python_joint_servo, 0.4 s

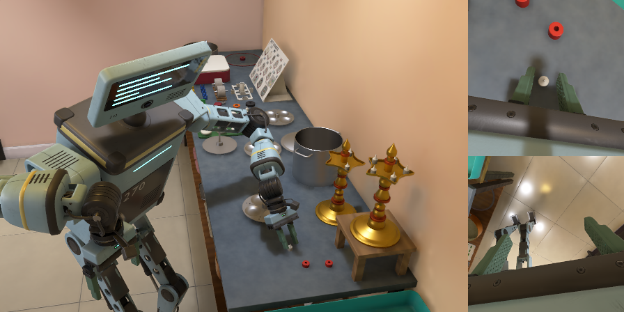R joints 16 122 21 118 123 -85 35, 373 -374 383, 0 0 -100, 0 -100 0, 110. L joints 72 63 -80 113 -144 43 44, 502 280 34, 55 -22 -81, -38 -92 -1, 34. Torso joints 437. Base. Camera 994 -837 1169, -46 71 -54, 84 55 0
right.servo_j([0.282, 2.131, 0.360, 2.064, 2.155, -1.479, 0.605])
right.gripper.move(0.110)
left.servo_j([1.253, 1.106, -1.396, 1.965, -2.508, 0.754, 0.760])
left.gripper.move(0.034)
torso.move(0.437)
base.move(0.000, 0.000, 0.000)

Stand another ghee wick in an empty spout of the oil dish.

left.servo_j([1.234, 1.091, -1.395, 1.945, -2.539, 0.745, 0.771])
